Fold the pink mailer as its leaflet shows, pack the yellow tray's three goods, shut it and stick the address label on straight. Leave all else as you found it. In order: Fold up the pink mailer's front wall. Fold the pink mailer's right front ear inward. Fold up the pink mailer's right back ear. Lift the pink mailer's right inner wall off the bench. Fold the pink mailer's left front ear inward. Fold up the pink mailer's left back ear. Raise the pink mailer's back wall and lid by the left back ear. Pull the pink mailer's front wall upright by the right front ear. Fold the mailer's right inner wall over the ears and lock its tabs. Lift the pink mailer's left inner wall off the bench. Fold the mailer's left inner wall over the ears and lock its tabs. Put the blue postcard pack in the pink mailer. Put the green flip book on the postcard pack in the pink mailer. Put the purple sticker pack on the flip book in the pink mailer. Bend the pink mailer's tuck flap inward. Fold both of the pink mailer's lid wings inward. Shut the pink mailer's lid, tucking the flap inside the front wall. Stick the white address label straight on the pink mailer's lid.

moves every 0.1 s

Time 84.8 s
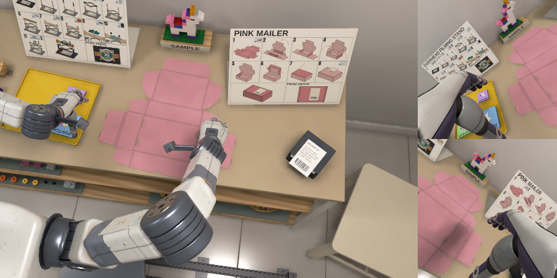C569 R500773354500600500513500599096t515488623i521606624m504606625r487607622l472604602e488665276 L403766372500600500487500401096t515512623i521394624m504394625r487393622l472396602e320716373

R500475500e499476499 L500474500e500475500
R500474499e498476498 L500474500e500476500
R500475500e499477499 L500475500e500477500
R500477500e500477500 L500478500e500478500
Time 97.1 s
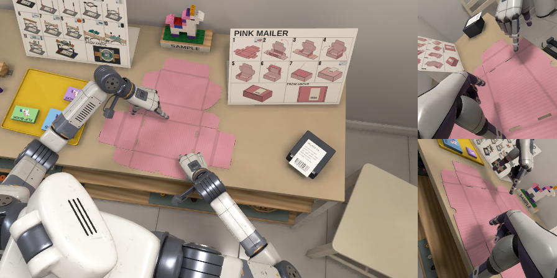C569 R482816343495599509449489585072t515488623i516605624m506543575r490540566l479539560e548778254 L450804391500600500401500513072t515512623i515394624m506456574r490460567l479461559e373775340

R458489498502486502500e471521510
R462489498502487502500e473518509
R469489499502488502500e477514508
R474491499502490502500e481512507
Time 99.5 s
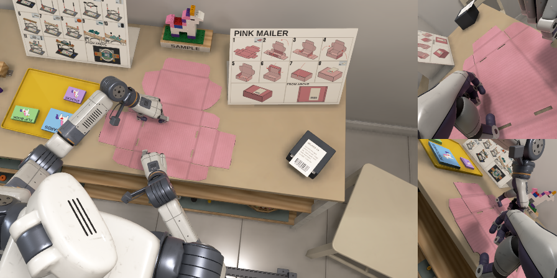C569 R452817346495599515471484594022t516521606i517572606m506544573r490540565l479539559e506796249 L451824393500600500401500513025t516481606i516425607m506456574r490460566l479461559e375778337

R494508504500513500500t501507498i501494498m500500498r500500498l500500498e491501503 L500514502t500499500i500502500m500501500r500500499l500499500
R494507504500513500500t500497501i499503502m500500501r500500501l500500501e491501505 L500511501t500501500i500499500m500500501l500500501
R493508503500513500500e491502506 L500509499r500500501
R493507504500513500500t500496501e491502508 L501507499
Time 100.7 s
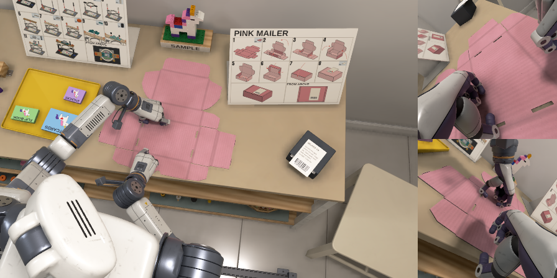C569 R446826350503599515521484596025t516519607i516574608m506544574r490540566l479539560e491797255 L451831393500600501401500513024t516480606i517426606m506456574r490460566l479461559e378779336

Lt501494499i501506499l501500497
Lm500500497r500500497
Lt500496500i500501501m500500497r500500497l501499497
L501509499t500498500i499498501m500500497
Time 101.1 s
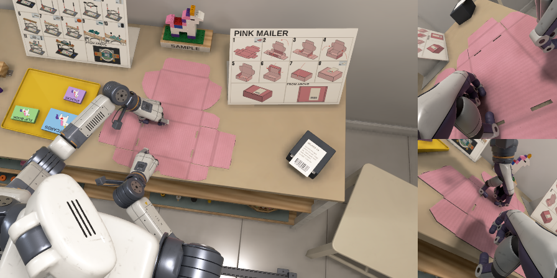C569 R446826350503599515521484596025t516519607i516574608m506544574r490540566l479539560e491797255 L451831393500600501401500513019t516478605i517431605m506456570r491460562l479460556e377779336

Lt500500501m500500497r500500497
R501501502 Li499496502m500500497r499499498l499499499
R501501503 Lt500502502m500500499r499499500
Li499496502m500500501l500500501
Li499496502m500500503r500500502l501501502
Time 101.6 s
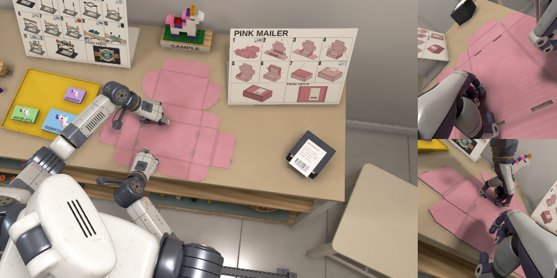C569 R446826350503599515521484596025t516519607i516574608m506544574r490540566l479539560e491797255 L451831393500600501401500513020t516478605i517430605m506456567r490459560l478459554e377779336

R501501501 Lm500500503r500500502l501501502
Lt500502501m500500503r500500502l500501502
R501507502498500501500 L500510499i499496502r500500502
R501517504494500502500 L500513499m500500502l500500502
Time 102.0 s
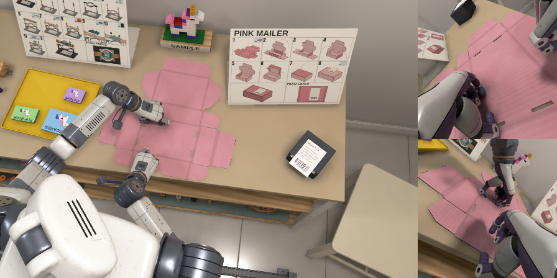C569 R446827350503599515521485597025t516519607i516574608m506544574r490540566l479539560e491797255 L451831393500600501401500513021t516479605i517430606m506456571r490459563l478461557e378779336

R502519508493500501500 L499517499
R502512512 L499520499r500500501
R503504513 L499521499
R504503512
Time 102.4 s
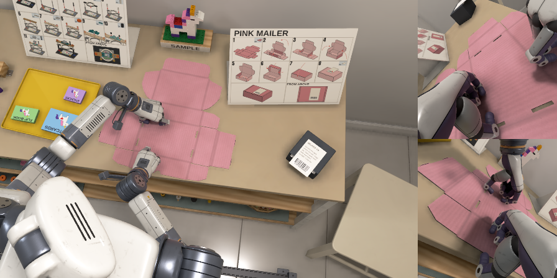C569 R446831353502600509521491597025t516519606i516574608m506544574r490540566l479539560e490797259 L451831393500600502401500513021t516478605i517429605m506456572r490459564l478460558e378779336

R503500509504500499500
R503497507512500497500 Lm500500501
R502493506518500496500
R502489506520500496500t501504499e513500487
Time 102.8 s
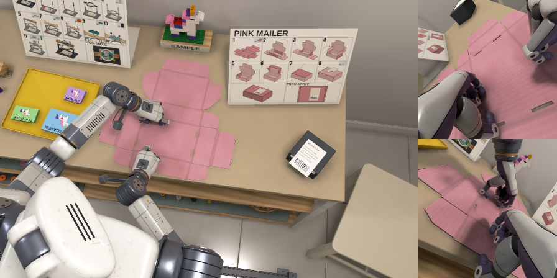C569 R447829354505598521521478595028t517516608i516574608m506544574r490540566l479539560e492797256 L451831393500600502401499513021t516478605i517429605m506456573r490459564l478460558e378779336

R502486509516500497500t500505498 L499521499
R503485512507500499500t501506497
R503485515499500501500
R504486518494500502500t502508496
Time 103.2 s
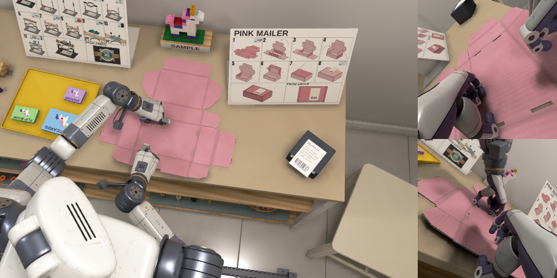C569 R447823355507594533520467592029t517515608i516574608m506544574r490540566l479539560e494797255 L451831394500600502401500512021t515478605i517429605m506456573r490459564l478460558e378779337

R505486510492500502500t501508496
R507484496492501501500t501509496
R513496478492500501500t499500501
R525514473492500502500t499497502e530499482
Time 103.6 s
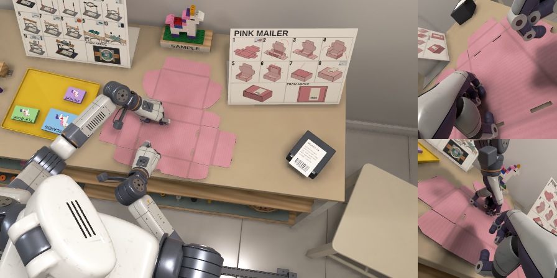C569 R449818353505597523521477595020t518523604i516574608m506544574r490540566l479539560e493797255 L451831394500600502401500513021t515478605i517428605m506456573r490459564l478460558e378779337

R534529480492500502500t499496502e545498488
R535534492493500501500e541497494
R527527505495500501500e524498501
R516515516e510500510
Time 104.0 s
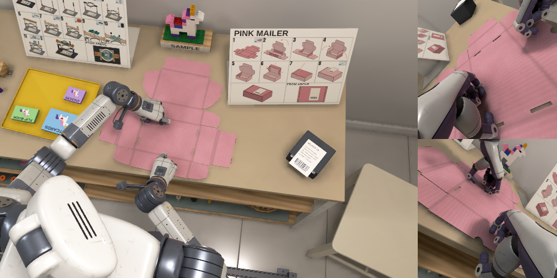C569 R462830347503599514521486597024t517520606i516574608m506544574r490540566l479539560e508796252 L451831394500600502401500513021t515478605i517429605m506456573r490459564l478460558e378779337

R507502519502500500500
R503495513508500498500
R502488507511500497500
R502482507509500498500
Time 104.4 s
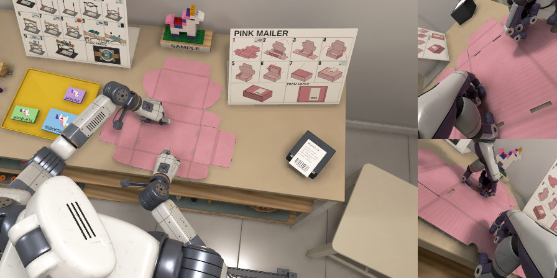C569 R464828351505597522520478595026t517518607i516574608m506544574r490540566l479539560e509796253 L451831394500600502401500513021t515478605i517429605m506456573r490459564l478460558e378779337

R502480512t499502499
R504480517498501500500e501501519
R504481522493501502500e506500535
R505485526489500503500t501504498e509498546
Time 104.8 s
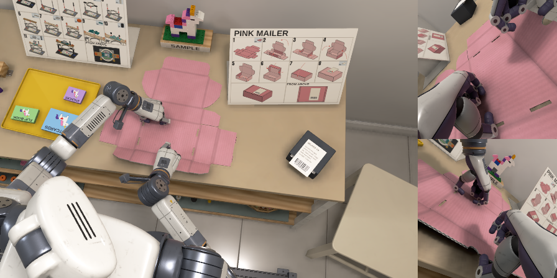C569 R465820355505598521521478595027t515517608i516574608m506544574r490540566l479539560e510796259 L451831394500600502401500512021t515478605i517428605m506456573r490459564l478460558e378779337

R505490529487500503500e506496547
R506496531487500503500t502505498e498495543
R506501532489500502500t503505498
R506507530493500501500
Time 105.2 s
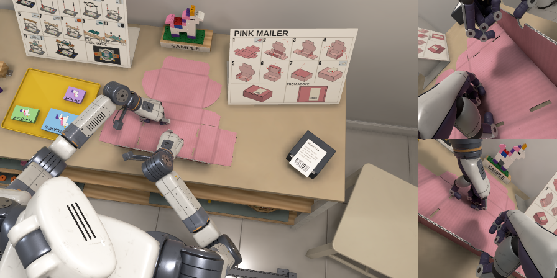C569 R467816364501600505521495598024t516520606i516574608m506544574r490540566l479539560e511794276 L451831394500600502401500513021t514478605i517428605m506456573r490459564l478460558e378779337

R508510527497496500500
R511512523501489500500
R515516520503484500500
R518522516503481500500t498500501
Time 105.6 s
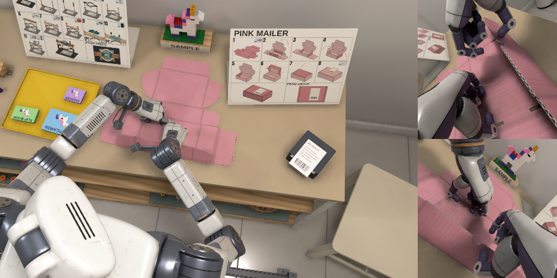C569 R470820372500600504508496600022t519522605i516574608m506544574r490540566l479539560e515792280 L451831394500600502401500513021t514478605i517428605m506456573r490459564l478460558e378779337

R516523513504483500500t497499501
R512523510505487500500
R509517503503488499500t495499501
R507506494498486498500t493498502
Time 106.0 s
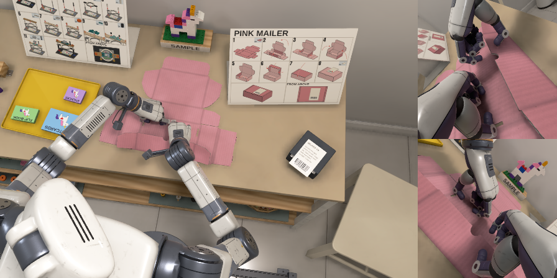C569 R472824375498600510488490599022t522522604i516574608m506544574r490540566l479539560e524789279 L451831394501600502401500513021t513478604i517428605m506456573r490459564l478460558e378779337

R503493486495483498500t491497502
R498481482495482499500
R496477480495481499500t495499501
R497479481496481499500
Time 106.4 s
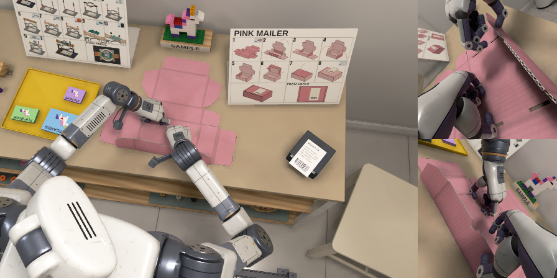C569 R473817367499600503465497594025t513519607i516574608m506544574r490540566l479539560e534785281 L451831394500600502401500513021t514478605i517428605m506456573r490459564l478460558e378779337

R501484482498481500500t499500500
R504490482500480502500t501500500
R507494483502479503500t503500500
R508497483503480504500t504501500
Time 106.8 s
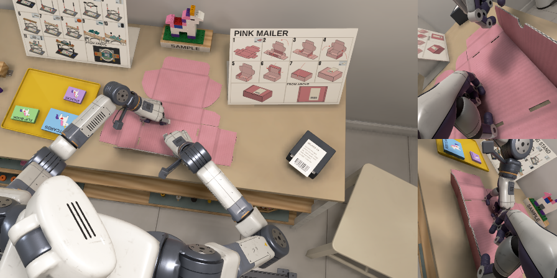C569 R474812359497600503441496580025t513518607i516574608m506544574r490540566l479539560e544779279 L451831394500600502401500513021t514478605i517428605m506456573r490459564l478460558e378779337

R509498484503480504500
R510500485503480504500
R512502487505482506500
R514504488507485510500
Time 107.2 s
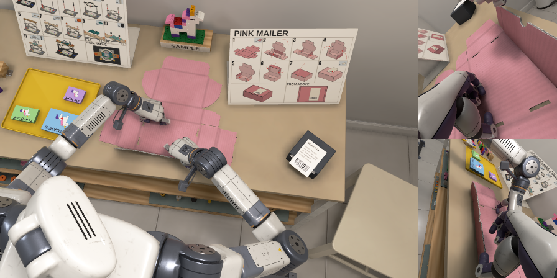C569 R477811352490599508422487561024t516519607i516574608m506544574r490540566l479539560e555771273 L451831394500600502401500513021t514478605i517428605m506456573r490459564l478460558e378779337

R516506490508487513500
R517507492508487514500
R516510494509488514500
R514511497512491513500
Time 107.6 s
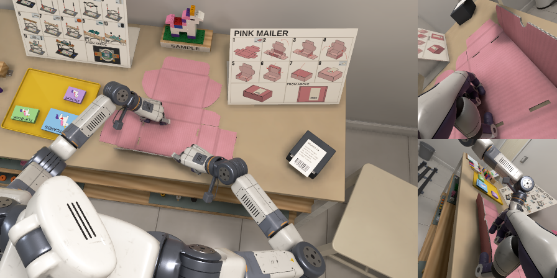C569 R483813347470594516417466544024t516519607i516574608m506544574r490540566l479539560e562764265 L451831394500600502401500513021t514478605i517428605m506456573r490459564l478460558e378779337

R512512498514493512500
R511513499516494511500
R510514500517494511500
R510515501517494511500
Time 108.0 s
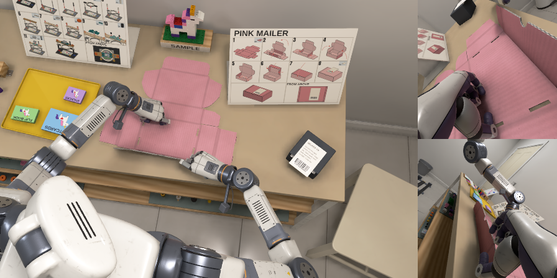C569 R487817346454583532421445527024t516519607i516574608m506544574r490540566l479539560e557770255 L451831394500600502401500513021t514478605i517428605m506456573r490459564l478460558e378779337

R508512502514496508500
R504507502
hold
R500501503500500500500
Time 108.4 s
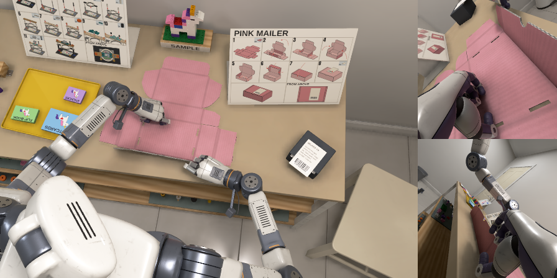C569 R488819346447574540424437516024t516519607i516574608m506544574r490540566l479539560e552775252 L451831394500600502401500513021t514478605i517428605m506456573r490459564l478460558e378779337

hold
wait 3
R501503504
R500504504
R500503504
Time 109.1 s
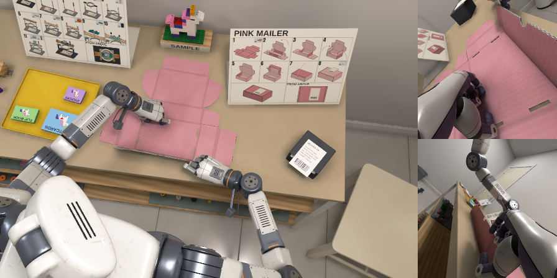C569 R488820347447574540424437516024t516519607i516574608m506544574r490540566l479539560e551776252 L451831394500600502401500513021t514478605i517428605m506456573r490459564l478460558e378779337

hold
hold
hold
R506499513499498504500
R510496524499495507500
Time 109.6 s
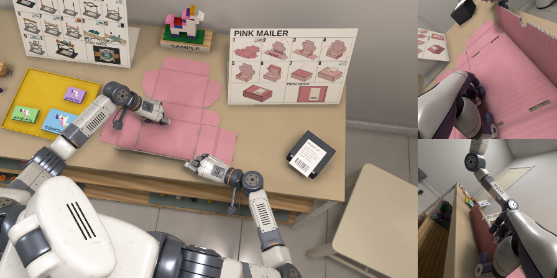C569 R489819349444573539426434515024t516519607i516574608m506544574r490540566l479539560e551776253 L451831394500600502401500513021t514478605i517428605m506456573r490459564l478460558e378779337

R509494531499493505500
R503494531499492501500
R497494530499494498500
R491495529499496497500t500500499
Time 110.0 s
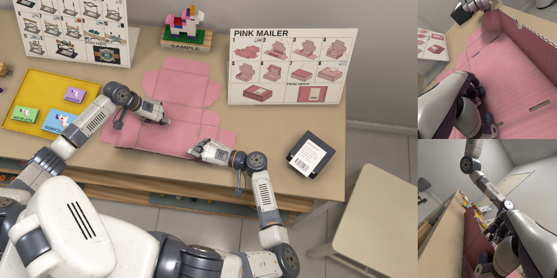C569 R490816360439572533426433509025t517519607i516574608m506544574r490540566l479539560e549778267 L451831394500600502401500513021t514478605i517428605m506456573r490459564l478460558e378779337

R484497526498499496500e497498525
R479498522498501495500e497498520
R475500516t498501500e495501514
R473501510499500498500t498501500
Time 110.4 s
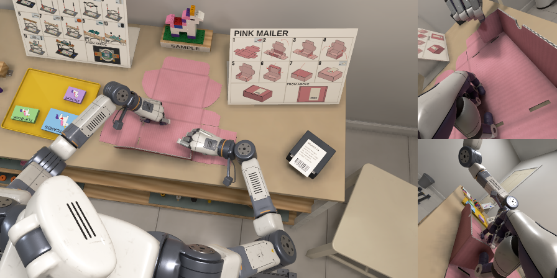C569 R481815367443576532423437510025t517519606i516574608m506544574r490540566l479539560e547777276 L451831394500600502401500513021t514478605i517428605m506456573r490459564l478460558e378779337

R472504503499500498500
R473505497500501498500
R476508489503501496500
R480507484507501495500t501500500
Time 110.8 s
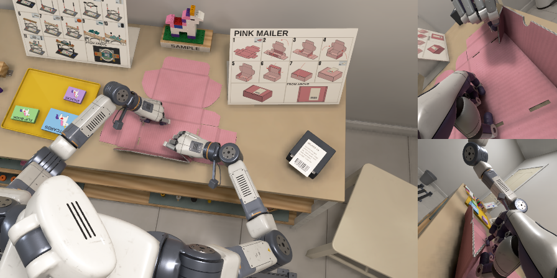C569 R470816364447578534420441509024t515520606i516574608m506544574r490540566l479539560e545780275 L451831394500600502401500513021t514478605i517428605m506456573r490459564l478460558e378779337

R487506484506501496500
R492505488
R497505493
R500502497
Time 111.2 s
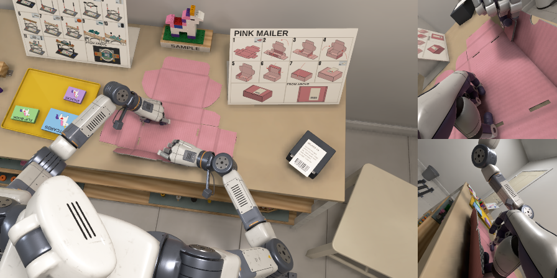C569 R467818358449577538418443507024t516520606i516574608m506544574r490540566l479539560e545780270 L451831394500600502401500513021t514478605i517428605m506456573r490459564l478460558e378779337

R506487506497500500500
R512472515494500500500t501499500e518484516
R519469522492500499500
R524476525490500497500
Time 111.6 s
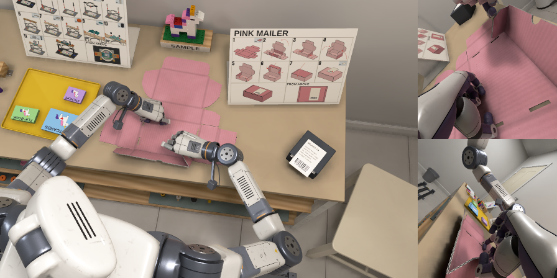C569 R472807363450581532418444512025t517519606i516574608m506544574r490540566l479539560e550775274 L451831394500600502401500513021t514478605i517428605m506456573r490459564l478460558e378779337

R532491531489501494500
R538504536489502491500
R542512540489501490500
R542513541489501489500
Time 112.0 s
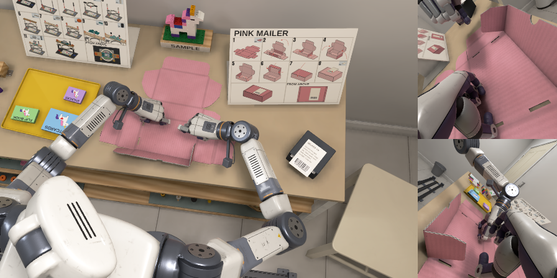C569 R488808376461590520412457520025t517519606i516574608m506544574r490540566l479539560e553769287 L451831394500600502401500513021t514478605i517428605m506456573r490459564l478460558e378779337

R542513540489501489500
R540515539489501489500
R534521534491501490500
R526528530493501490500
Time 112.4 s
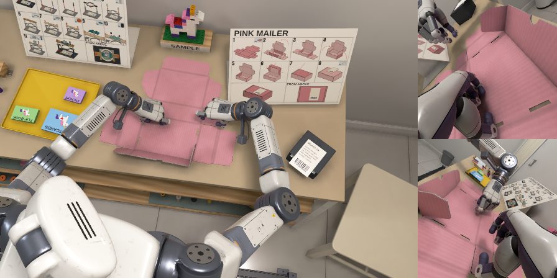C569 R503815389474596508407473526025t517519606i516574608m506544574r490540566l479539560e548763303 L451831394500600502401500513021t514478605i517428605m506456573r490459564l478460558e378779337

R518536524495501490500
R512538521497500491500
R507528513498500494500
hold
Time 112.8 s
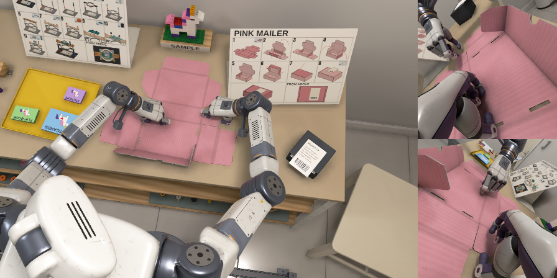C569 R508826396484599504405484527025t517519606i516574608m506544574r490540566l479539560e539761314 L451831394500600502401500513021t514478605i517428605m506456573r490459564l478460558e378779337

hold
hold
R500503503
R500504503500500499500
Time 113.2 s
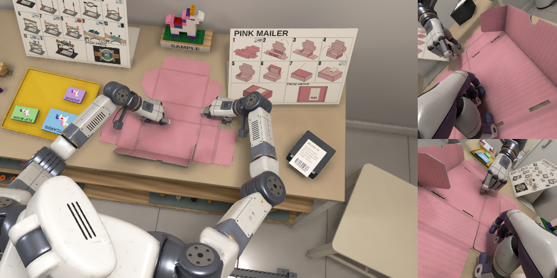C569 R508826395484599504405484527025t517519606i516574608m506544574r490540566l479539560e539761314 L451831394500600502401500513021t514478605i517428605m506456573r490459564l478460558e378779337

R498512504499500496500e497498504
R496520504498500493500e492498507
R492517505498500495500e491500507
R490509505
